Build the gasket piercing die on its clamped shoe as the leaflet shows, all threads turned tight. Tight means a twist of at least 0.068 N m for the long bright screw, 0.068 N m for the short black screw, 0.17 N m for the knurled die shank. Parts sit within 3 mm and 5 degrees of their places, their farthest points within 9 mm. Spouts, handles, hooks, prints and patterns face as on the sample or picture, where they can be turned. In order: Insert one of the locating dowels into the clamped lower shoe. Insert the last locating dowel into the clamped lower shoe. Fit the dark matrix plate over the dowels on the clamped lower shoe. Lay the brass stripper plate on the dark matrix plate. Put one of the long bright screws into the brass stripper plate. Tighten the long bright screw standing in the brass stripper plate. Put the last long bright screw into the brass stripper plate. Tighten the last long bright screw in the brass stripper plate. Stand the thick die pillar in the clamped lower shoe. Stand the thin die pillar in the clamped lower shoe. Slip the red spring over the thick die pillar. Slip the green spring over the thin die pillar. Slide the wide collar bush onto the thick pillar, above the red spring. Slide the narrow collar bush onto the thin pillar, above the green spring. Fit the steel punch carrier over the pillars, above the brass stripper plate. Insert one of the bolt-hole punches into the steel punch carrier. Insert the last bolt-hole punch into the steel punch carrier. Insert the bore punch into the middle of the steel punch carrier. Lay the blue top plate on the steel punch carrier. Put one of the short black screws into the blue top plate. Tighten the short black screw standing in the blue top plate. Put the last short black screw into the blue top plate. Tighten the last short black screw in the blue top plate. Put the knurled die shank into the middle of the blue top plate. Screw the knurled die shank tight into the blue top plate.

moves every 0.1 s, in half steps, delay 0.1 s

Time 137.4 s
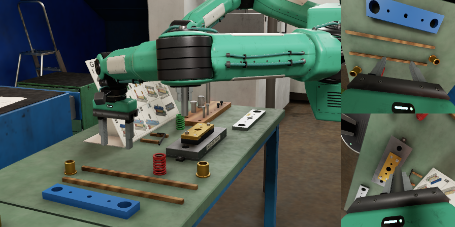C515 R510590607500600500403500474023e568506676 L463604542500600500410500543068e509532463

R502562446498492501500
R503564469498494501500
R504548488
R503528498
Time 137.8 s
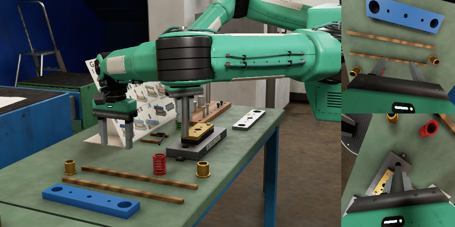C515 R510604594501600500406501467023e560514666 L463604542500600500410500543068e509532463

R503510501
hold
hold
R504502502
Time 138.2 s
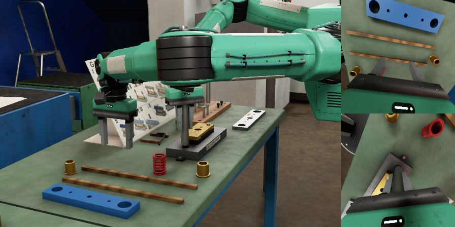C515 R510608594500600500406500467023e559516665 L463604542500600500410500543068e509532463

R504508502
R504512502
R503510501
R503508501
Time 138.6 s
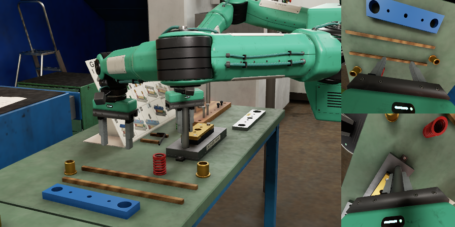C515 R510611594501600500406500467023e559518665 L463604542500600500410500543068e509532463

R503510501
R503512501
hold
hold
R503518501
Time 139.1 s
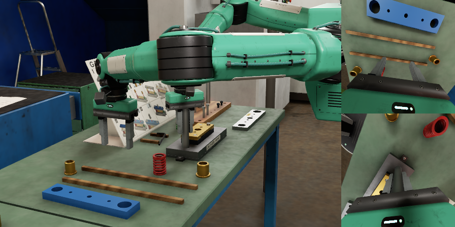C515 R510611594500600500406500467023e558518665 L464604542500600500410500543068e509532463

R503528501
R504534502
R504540502
R502544503
